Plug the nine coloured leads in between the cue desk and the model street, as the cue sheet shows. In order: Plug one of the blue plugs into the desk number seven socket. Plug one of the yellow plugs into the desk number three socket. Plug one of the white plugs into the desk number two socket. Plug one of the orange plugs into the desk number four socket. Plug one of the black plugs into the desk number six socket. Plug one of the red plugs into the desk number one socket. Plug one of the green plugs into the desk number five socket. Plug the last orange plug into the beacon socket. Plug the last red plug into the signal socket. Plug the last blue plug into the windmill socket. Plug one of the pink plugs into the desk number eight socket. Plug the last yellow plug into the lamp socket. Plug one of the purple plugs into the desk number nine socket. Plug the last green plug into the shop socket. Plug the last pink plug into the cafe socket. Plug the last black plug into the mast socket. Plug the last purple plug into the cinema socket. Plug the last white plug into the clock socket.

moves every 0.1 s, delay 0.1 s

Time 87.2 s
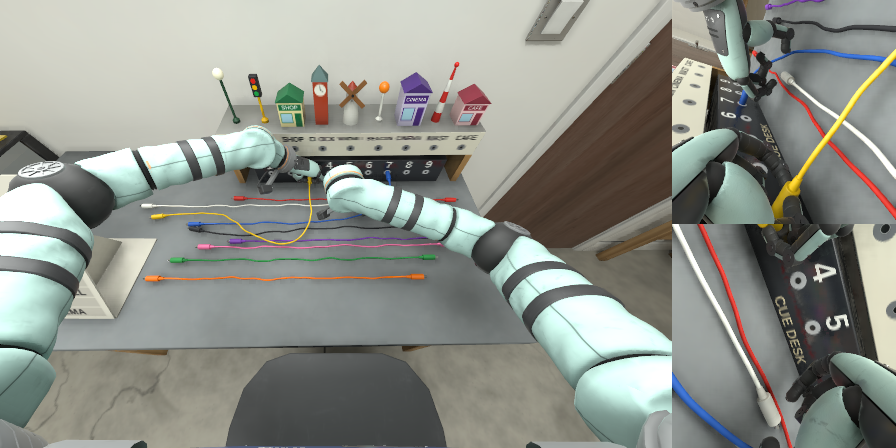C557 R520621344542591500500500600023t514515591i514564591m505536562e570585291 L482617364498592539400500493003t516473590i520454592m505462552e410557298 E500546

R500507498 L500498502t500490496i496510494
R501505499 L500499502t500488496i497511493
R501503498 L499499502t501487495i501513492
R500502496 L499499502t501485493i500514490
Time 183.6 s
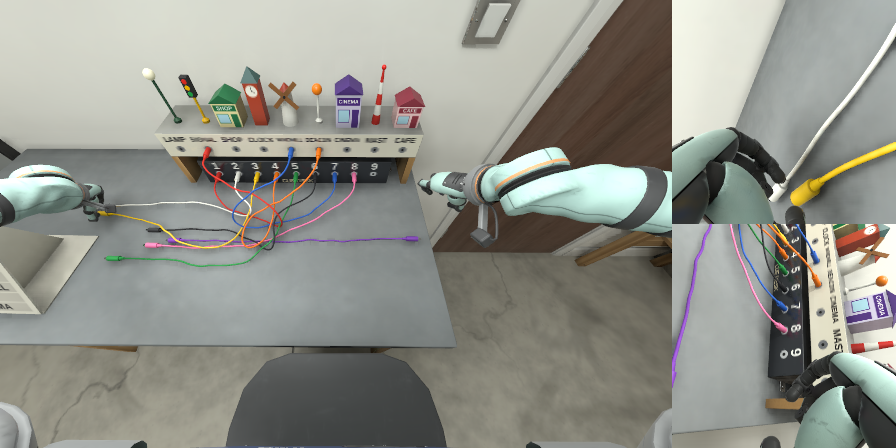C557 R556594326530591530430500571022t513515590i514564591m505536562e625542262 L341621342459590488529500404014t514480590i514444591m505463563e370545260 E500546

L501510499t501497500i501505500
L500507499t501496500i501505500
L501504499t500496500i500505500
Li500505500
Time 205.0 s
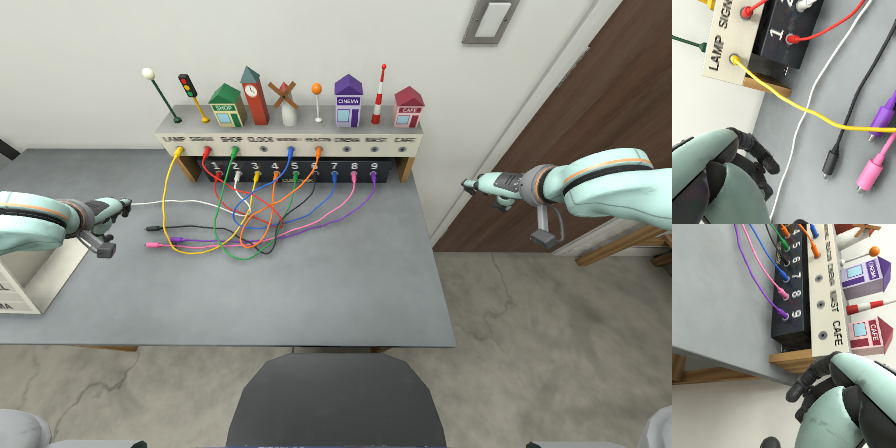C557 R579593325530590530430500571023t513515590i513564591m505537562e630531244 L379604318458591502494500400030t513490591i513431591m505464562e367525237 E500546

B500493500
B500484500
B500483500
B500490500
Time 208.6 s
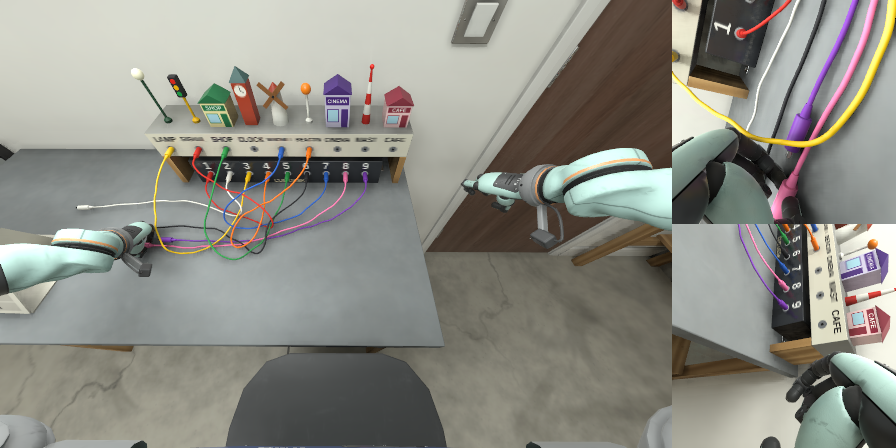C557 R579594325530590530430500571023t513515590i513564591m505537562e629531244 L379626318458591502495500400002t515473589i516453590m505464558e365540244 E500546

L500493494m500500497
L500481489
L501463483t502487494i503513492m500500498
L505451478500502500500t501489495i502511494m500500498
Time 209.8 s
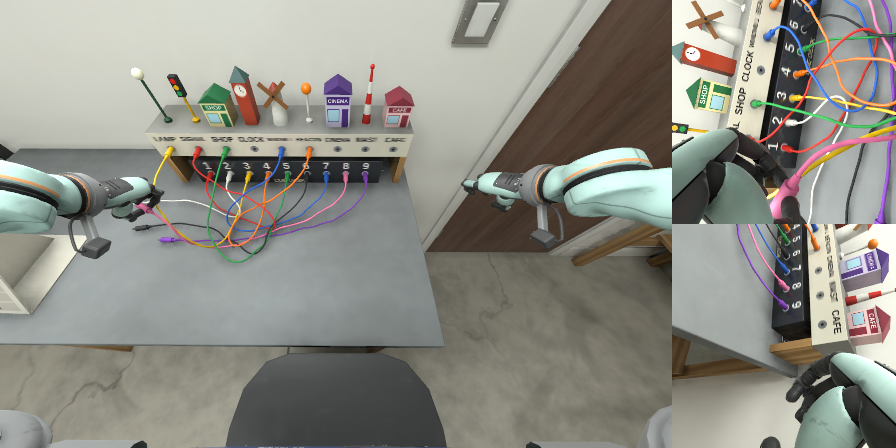C557 R579594325530590530430500571023t513515590i513564591m505537562e630531244 L408588320464591519453500412002t514472589i516453591m505463553e369521236 E500546

L557488513500515499500t502489495i501511493e499541545
L559490509500515499500t502494498i501507497m500499499e506535548
L560492504500515499500e513531549
L560494501500514499500i499507496e518529549
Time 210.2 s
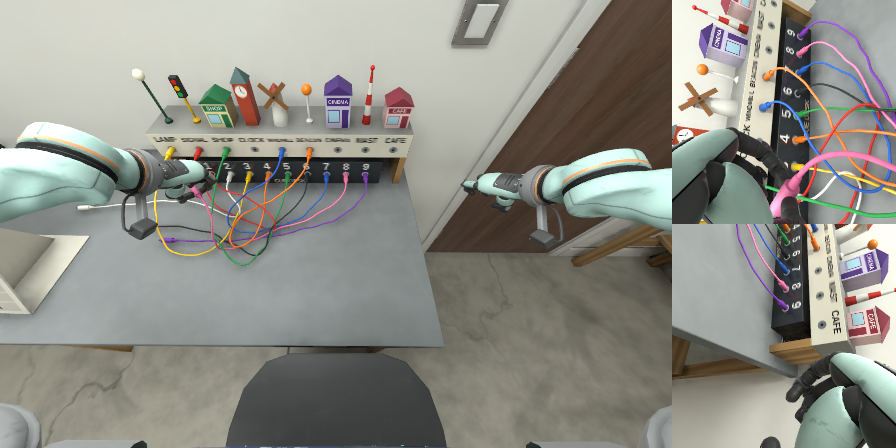C557 R579594325530590530430500571023t513515590i513564591m505537562e630531244 L434584325470592526434499425002t514472590i518453592m505462553e369538255 E500546

L559495499500514499500e524523548
L559496496500514499500
L559496493500514499500
L559496492500514499500t502491496i502509495
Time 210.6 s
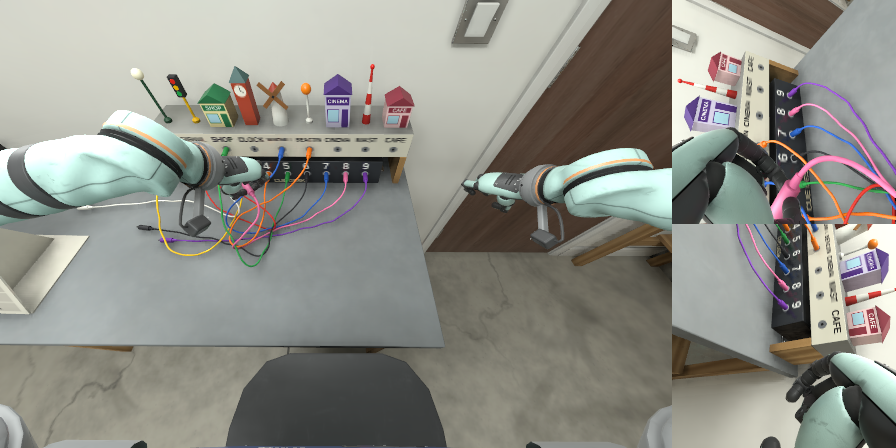C557 R579594325530590530430500571023t513515590i513564591m505537562e630531244 L458582324476592530421499438003t515473590i515453592m505462552e379548276 E500546

L558496490500514499500t502490495i502510494
L558497489500514499500t502488494i503511493
L558497488500514499500t502487493i502513491
L558497488499514499500t502485493i502514491
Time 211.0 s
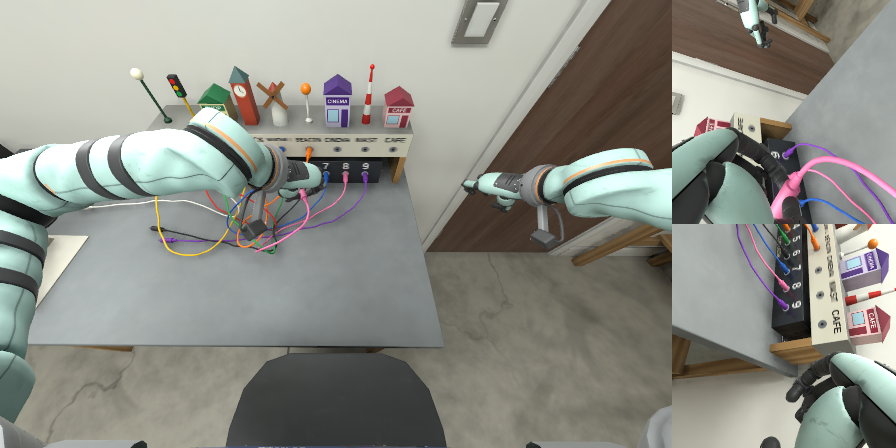C557 R579594325530590530430500571023t513515590i513564591m505537562e629531244 L487582320484592535409499459003t515473590i515453592m505462552e398552293 E500546

L557498491499514499500t502485492i503514490
L557498495500514498500
L556499502500515498500e548513512
L553501512499516499500
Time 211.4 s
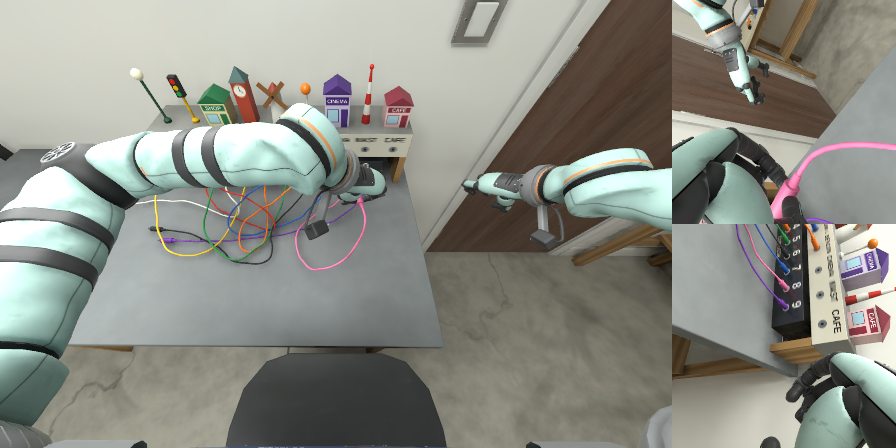C557 R579594325530590530430500571023t513515590i513564591m505537562e629531244 L514581317492593536402499480002t515472590i516453592m505462552e420553303 E500546

L545503528499516499500
L534505542500514498500
L522509551501508498500
L512513556501502498500
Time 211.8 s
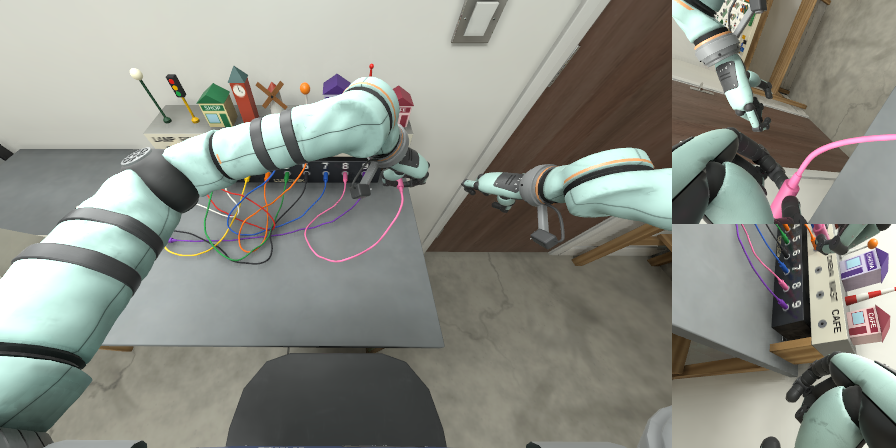C557 R579594325530590530430500571023t513515590i513564591m505537562e629531244 L533584330499594535400498502002t515472590i516453592m505462552e438557305 E500546

L506517557
L502521553
L499520541
L497516527
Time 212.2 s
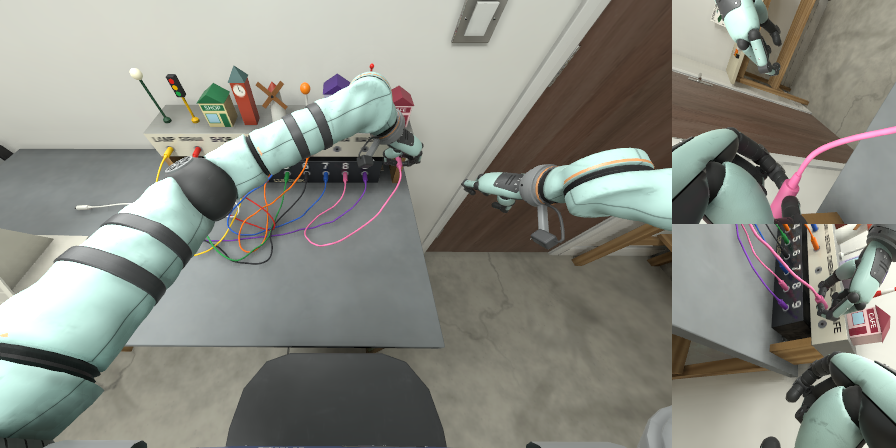C557 R579593325530590530430500571023t513515590i513564591m505537562e629531243 L537591351500594534400499503002t515472590i516453592m505462552e451560303 E500546

L496509515
L496503508
L496500505t502487494i502513491
L497499503t502492497i502509495
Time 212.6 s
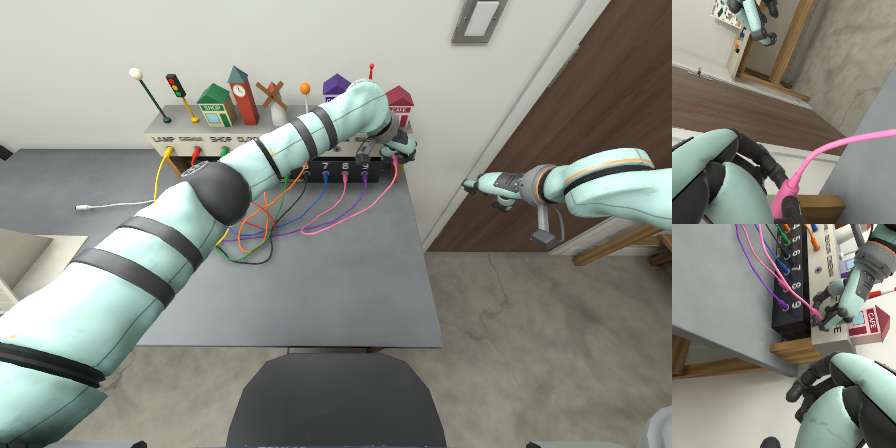C557 R579593325530590530430500571023t513515590i513564591m505537562e629531243 L537596359501594535400500503002t515472590i516453592m505462552e456561302 E500546

Lt502494498i501507496
hold
Li497507495
hold
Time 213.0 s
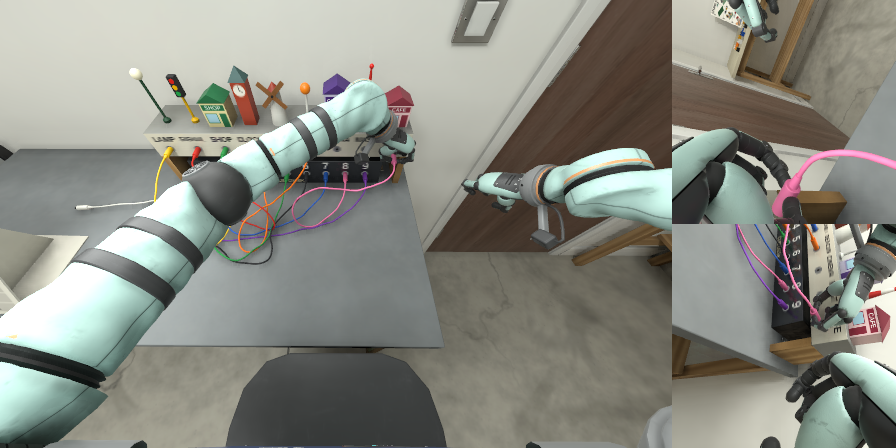C557 R579594325530590530430500571023t513515590i513564591m505537562e629531243 L537597360501593536400500502003t515473590i517453592m505462552e456561302 E500546

hold
hold
L498498499
hold
hold
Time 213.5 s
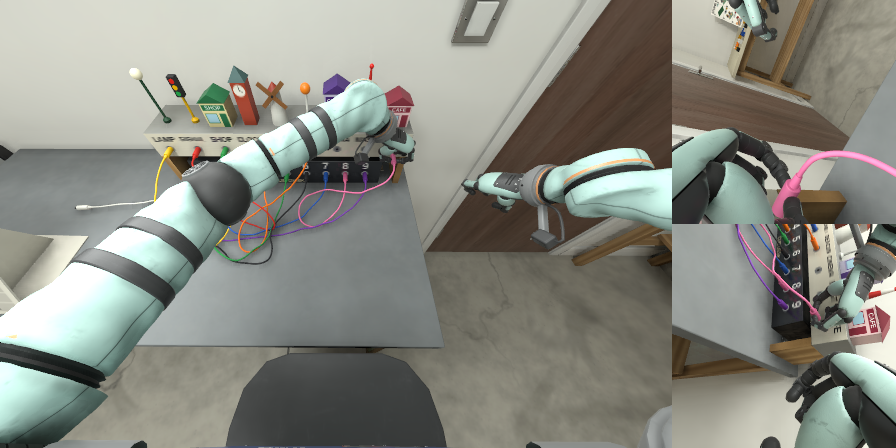C557 R579593325530590530430500571023t513515590i513564591m505537562e629531243 L537597360501593536400500502003t515473590i518453591m505462552e456561302 E500546

hold
L499497503t502492497
L500496506499500500500t502492496
L500496506t502491496i500508495
L499497505t502489495i500510494
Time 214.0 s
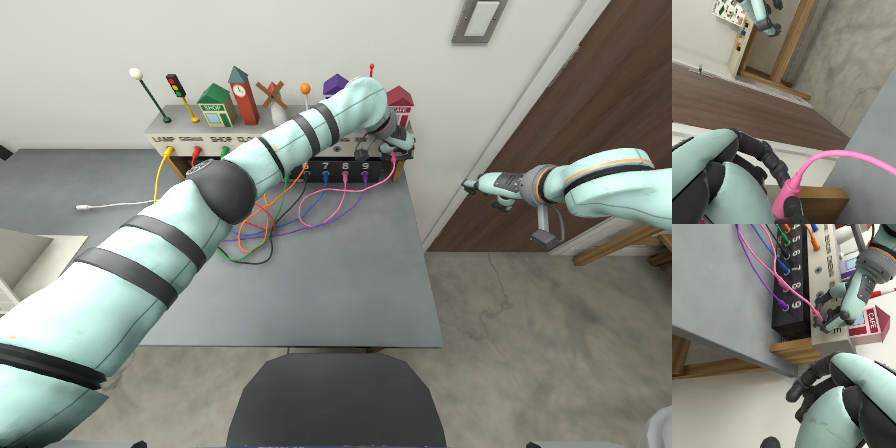C557 R579593325530590530430500571023t513515590i513564591m505537562e629531243 L537596362501594534400500502003t516473590i518453591m505462552e459560302 E500546

L499498503t502487494i500512493
L498498501t502492496i499508495
L497498501t501491496
L496498502t502490496i502510494
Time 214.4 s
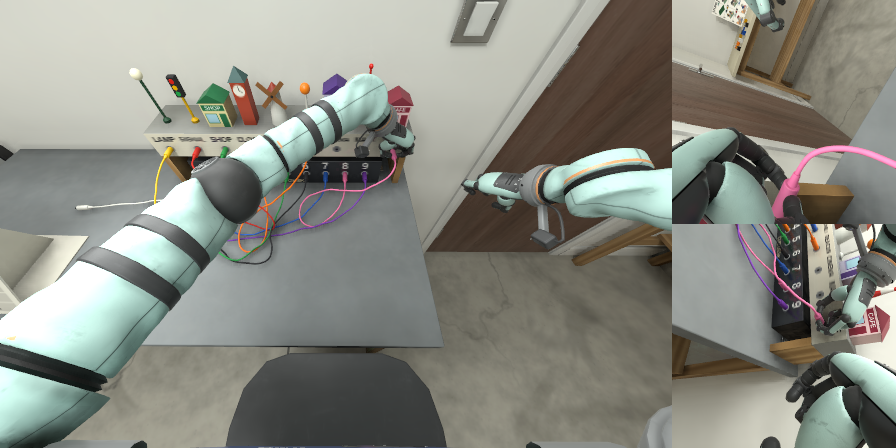C557 R579593325530590530430500571023t513515590i513564591m505537562e629531244 L537596364501594534400500503003t516473590i515453592m505462552e461558301 E500546

L496498503t502488495i503512493
L496499503t502486493i503513491
L496499504t502485492i503515489
L496499505t502484491i504517488
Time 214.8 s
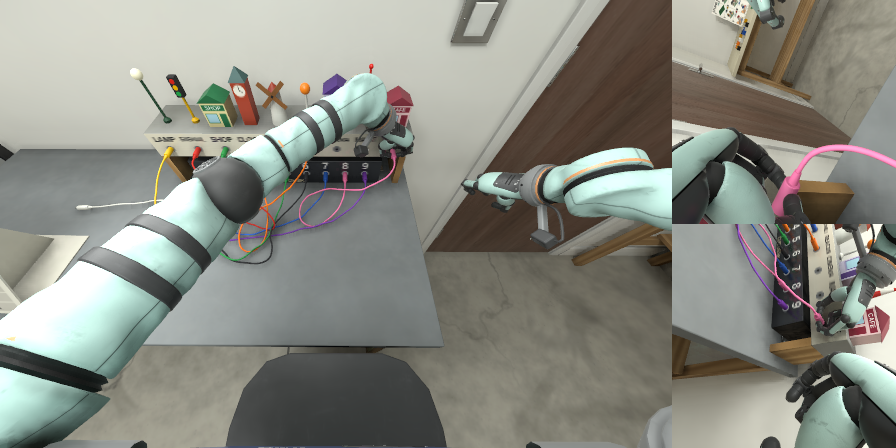C557 R579593325530590530430500571023t513515590i513564591m505537562e629531244 L537596365501594534400500503002t517472589i515452592m505462552e462558301 E500546

L495499505t501485492
L495498505
L495498507
L495499507
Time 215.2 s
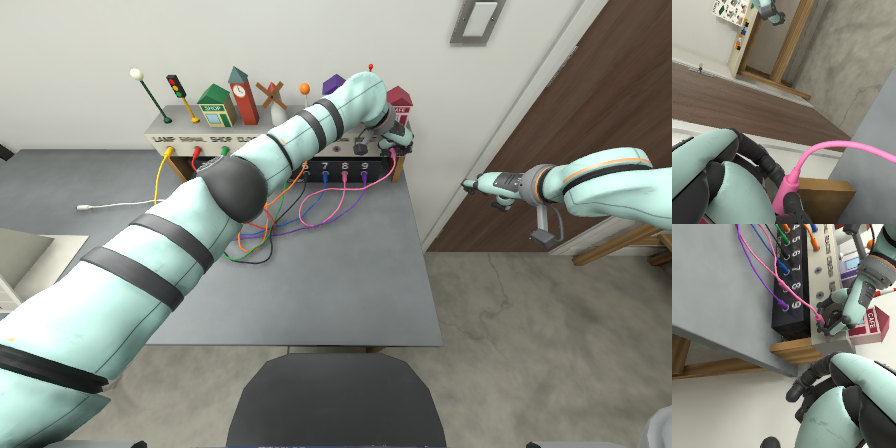C557 R579593325530590530430500571023t513515590i513564591m505537562e629531245 L537596366501594535400500503002t517471589i516452592m505462552e463557301 E500546

hold
L495498503
hold
hold
L495498501t500492497i502510495
